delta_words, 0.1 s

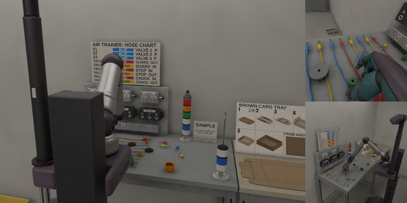R -334 593 1433, -35 90 -25, -58 1 82, 36, tips 15 12 125, 15 83 126, 6 44 74, -10 40 66, -21 39 59. Base. Camera 641, 0 24 97, 100 -1 0

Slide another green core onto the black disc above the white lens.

R right 1 down 15 tipaway 0 close 4t500503500i500497500m500500500r500500500l500500500 B500500500
